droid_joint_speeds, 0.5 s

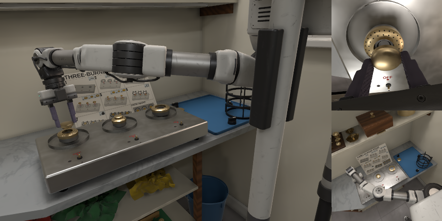R joints -68 99 101 45 78 101 11, 676 483 972, -21 -5 -98, 22 -98 1, 45. Torso joints 663. Base. Camera -146 518 1269, 83 -44 -35, -48 -87 -6

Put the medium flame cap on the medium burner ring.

[0.01, -0.03, 0.00, -0.03, 0.00, -0.02, 0.02, 0.68, 0.000, 0.000, 0.000, 0.000]
